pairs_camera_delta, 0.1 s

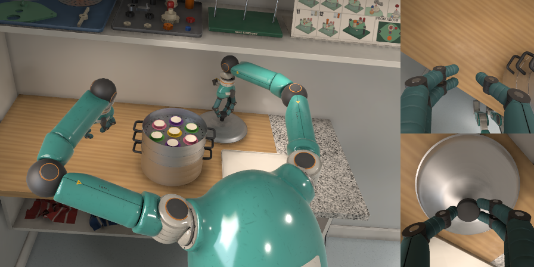R 97 -90 1786, -9 79 61, 75 -35 56, 27, tips 0 -22 145, 12 22 146, -12 23 146. L -342 -9 1362, -29 47 83, 86 -24 44, 26, tips 0 22 146, 12 -21 147, -12 -21 147. Base. Camera 1097, 10 -79 -61

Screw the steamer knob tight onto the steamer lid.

R: position x=+0 y=+0 z=+0 rotation rx=-2.2 ry=+20.7 rz=+16.4 grip=-15 thumb thumb_x=+0 thumb_y=+22 thumb_z=-9 index index_x=+0 index_y=-17 index_z=-6 middle middle_x=+0 middle_y=-18 middle_z=-6 | L: position x=+0 y=+0 z=+0 grip=+1 thumb thumb_x=+0 thumb_y=+0 thumb_z=+0 index index_x=+0 index_y=+0 index_z=+0 middle middle_x=+0 middle_y=+0 middle_z=+0 | base forward=+0 left=+0 turn_left=+0.0
